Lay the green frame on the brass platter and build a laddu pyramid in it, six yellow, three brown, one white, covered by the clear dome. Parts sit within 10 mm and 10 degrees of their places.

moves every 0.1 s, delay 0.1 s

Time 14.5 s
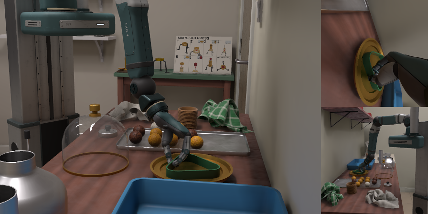C513 R509599508490586450598500480000t516539624i521553625m505551625e468468555

R497502498486491502500
R498502498488493501500
R498502499491495501500
R499501499494497500500
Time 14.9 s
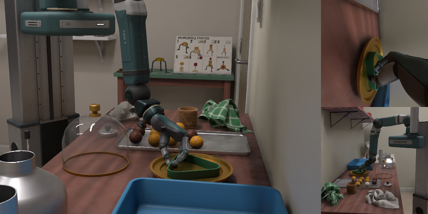C513 R509599507495574433600500493000t515539624i521554625m505551625e468472555

hold
hold
R500501499t499507498i500496499m500496498
Rt500502499i500499499m500499499
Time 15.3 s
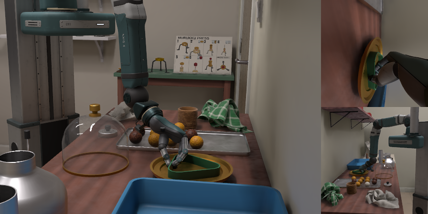C513 R509599507497570429600500496000t515539624i521553625m505552625e468473555

Rt500499500i500501500m500501500
R500500500t500497500i500504500m500503500
R500498500t500495500i500506500m500505500
R500496500t500483500i500518500m500516500
